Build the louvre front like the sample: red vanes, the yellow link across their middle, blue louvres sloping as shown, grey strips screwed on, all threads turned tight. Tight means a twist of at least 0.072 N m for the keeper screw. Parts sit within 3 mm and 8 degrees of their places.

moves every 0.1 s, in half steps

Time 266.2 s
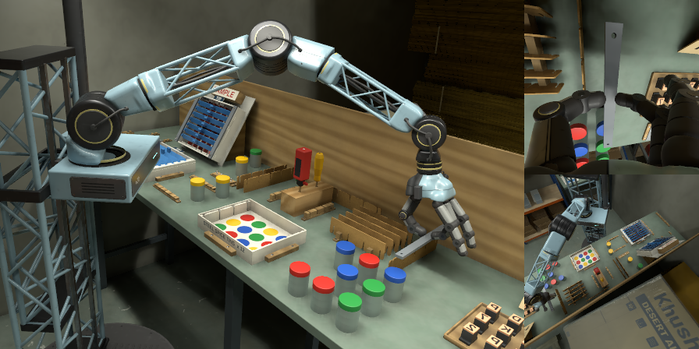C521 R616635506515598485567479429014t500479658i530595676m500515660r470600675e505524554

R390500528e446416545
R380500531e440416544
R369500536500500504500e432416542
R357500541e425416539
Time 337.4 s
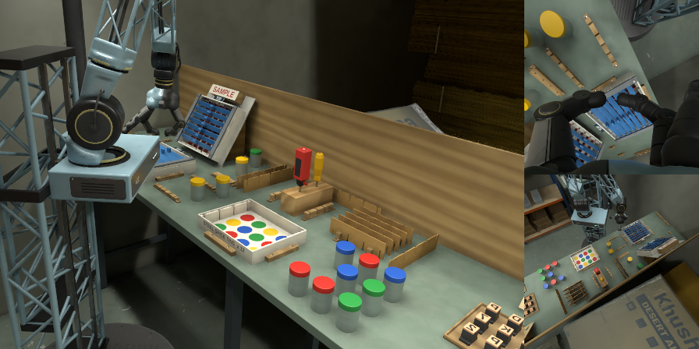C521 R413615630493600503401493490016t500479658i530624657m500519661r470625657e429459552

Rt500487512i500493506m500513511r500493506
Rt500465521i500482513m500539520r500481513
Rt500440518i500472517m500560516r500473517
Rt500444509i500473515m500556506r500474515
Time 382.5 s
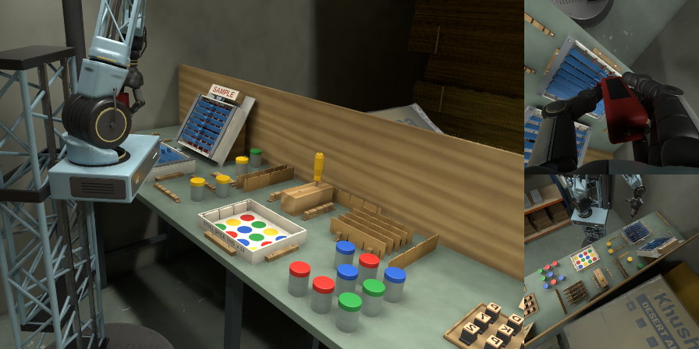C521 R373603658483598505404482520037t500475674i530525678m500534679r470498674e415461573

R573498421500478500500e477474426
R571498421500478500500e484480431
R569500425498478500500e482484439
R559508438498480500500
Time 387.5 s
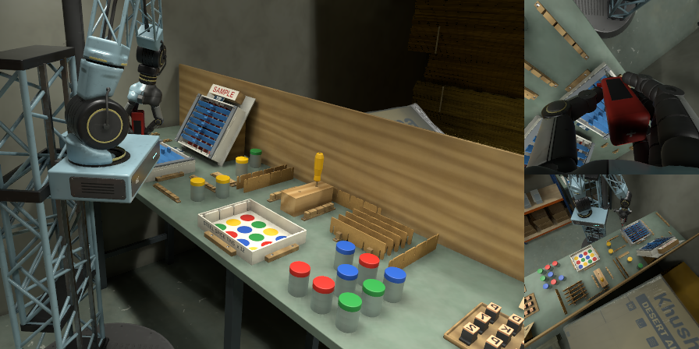C521 R392613636482598501402482500036t500476673i530526678m500535678r470498673e415457560

hold
hold
hold
hold
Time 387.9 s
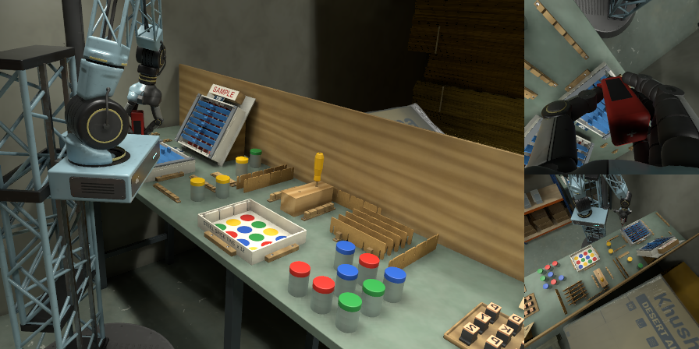C521 R392614636482598501402482499036t500476673i530525678m500535679r470499673e416457561

R502514498
R502516498
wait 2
R500514498500502500500
R500512498500500500500
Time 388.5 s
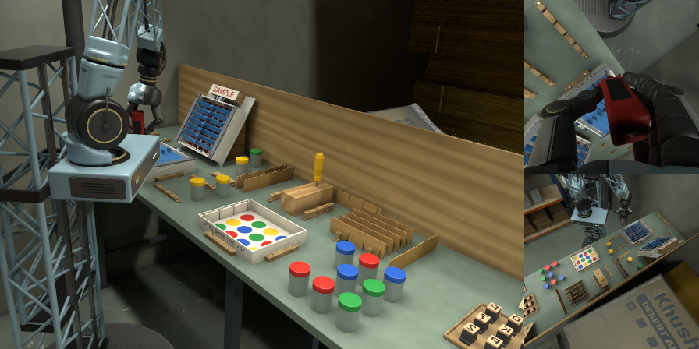C521 R392614636482598501402482498036t500476673i530525678m500535679r470499673e416457561

R500510498500500498500
R500508498500498498500
R500506500500498500500
R502504500500498500500
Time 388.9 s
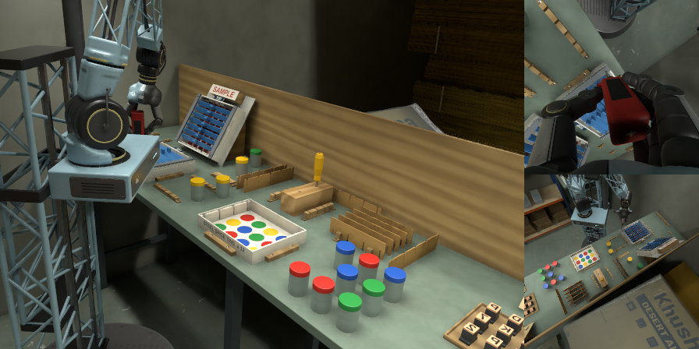C521 R392614636482598501402482496036t500476673i530526678m500535679r470498673e416458561

R502502500500498500500
R500500498500496500500
R500496500500496500500
R500494500500496500500
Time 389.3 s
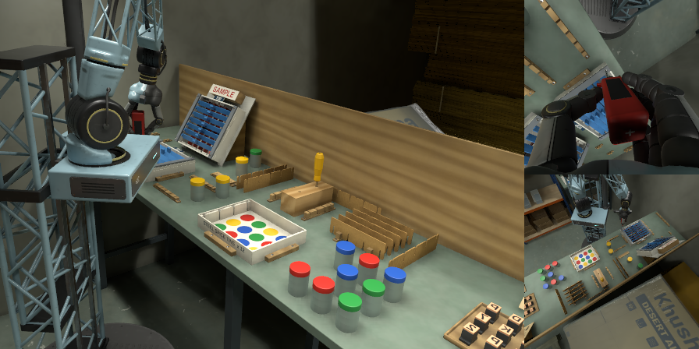C521 R393613636482598500402482493037t500475674i530525678m500535679r470498673e416458561

R498490500500496500500
R500486500500496500500i500485496m500481496r500500501
R500484500
R500482500
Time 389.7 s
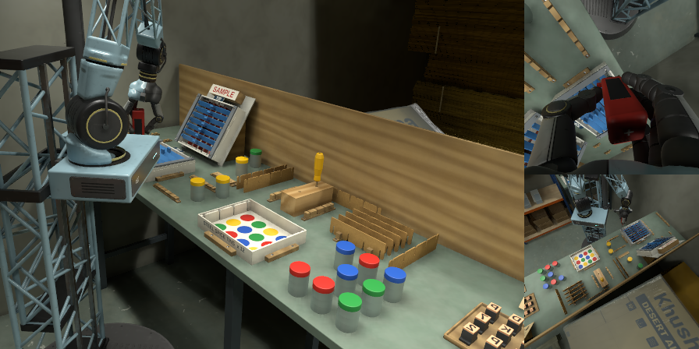C521 R392611636482598500402482490037t500475674i530525679m500534679r470498674e415457559

R500486500
hold
hold
hold
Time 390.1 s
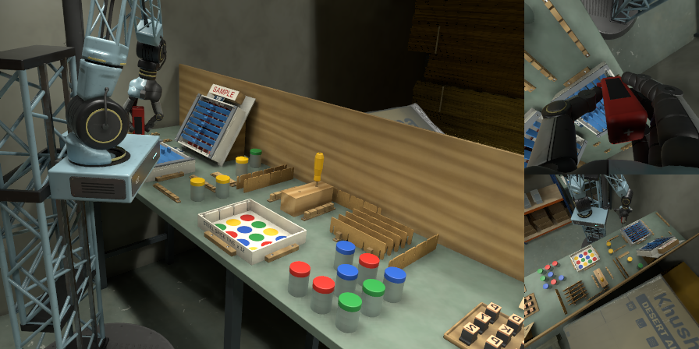C521 R392609636482598500402482491037t500474674i530525679m500534679r470498674e414456558

R500484498
R504470498
R526464500500504500500
R552470499500510500500
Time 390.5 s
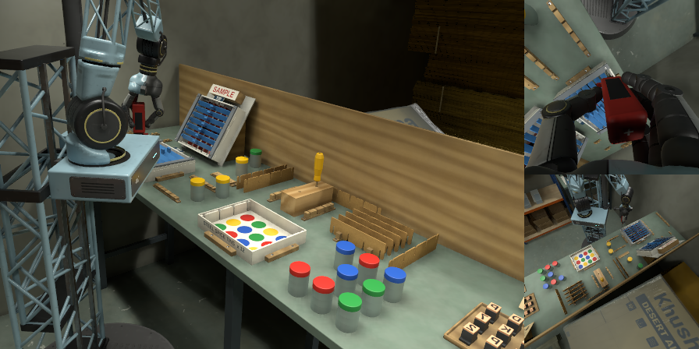C521 R394605636482598500402482492037t500474674i530525679m500534679r470498674e410455554

R584482500500516500500
R602492499500518500500
R610498498500520500500
R610500492500522500500
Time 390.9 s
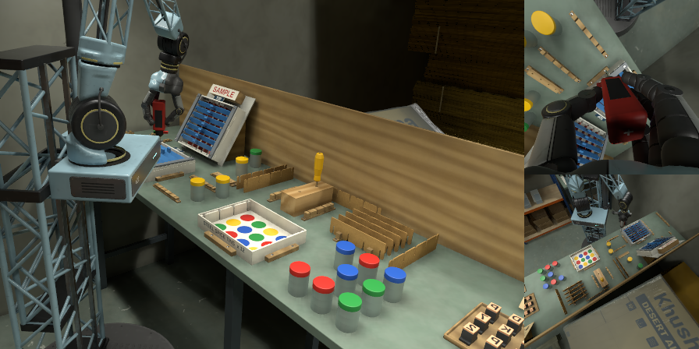C521 R415602636482598503402482504037t500474674i530525679m500534679r470498674e412455551

R607500480500522498500
R606498470500520498500
R603498462500520498500
R602498456498522498500
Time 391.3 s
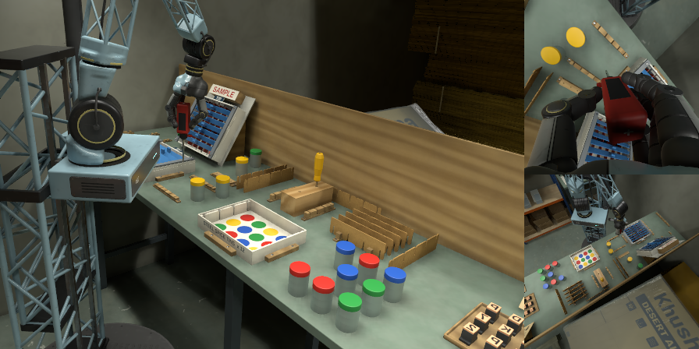C521 R437603631482598505404481519037t500474674i530525679m500534679r470498674e416455549

R600498455498522498500
R600498455500522498500
R603498458500522498500
R603498460500522498500
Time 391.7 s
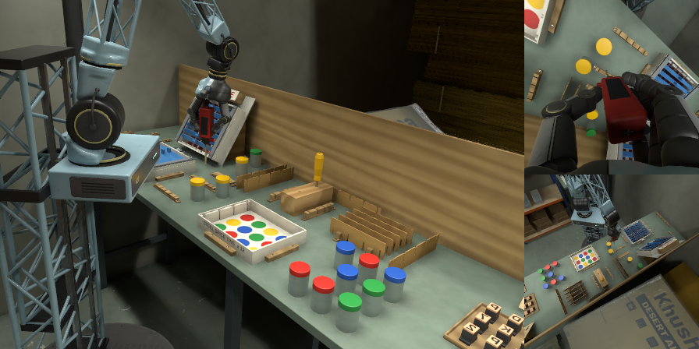C521 R459602621484598508408482535037t500474674i530525679m500534679r470498674e421456546

R603498462500522500500
R603498464498522500500
R605498466498522498500
R606500468500522498500
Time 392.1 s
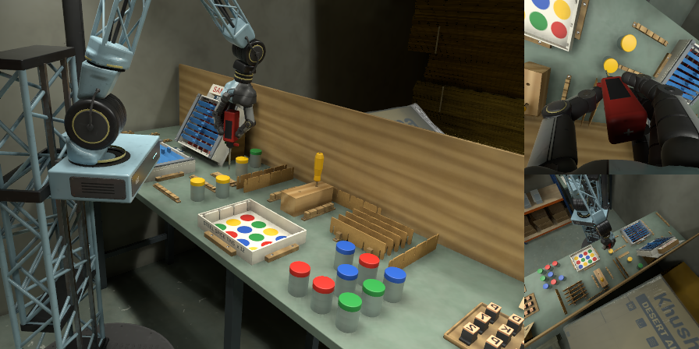C521 R481602614485598510415482550037t500474674i530525679m500534679r470498674e431458544

R606498470500522498500
R606498472500522498500
R606498474500520498500
R606498472500520498500e548522500
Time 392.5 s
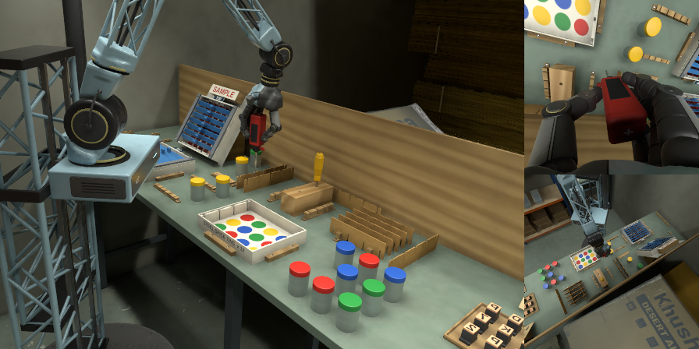C521 R504603608487598512424482562037t500474674i530525679m500534679r470498674e442463542

R606498472500522498500
R604498472500522498500
R604498472500522498500
R604498472500522498500
